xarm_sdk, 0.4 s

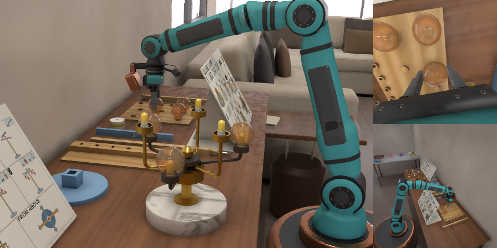R 772 46 63, -1 0 -100, -35 94 0, 57. Base. Camera -48 1437 537, 42 -85 -32, -89 -45 2
arm.set_servo_cartesian([771.9, 45.7, 63.4, 179.8, -0.3, -159.7])
arm.set_gripper_position(439)
base.move(0.0, 0.0, 0.0)

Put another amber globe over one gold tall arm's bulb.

arm.set_servo_cartesian([719.7, 107.0, 129.5, 179.8, -0.3, -159.7])
arm.set_gripper_position(409)
base.move(-0.1, 0.0, 0.0)
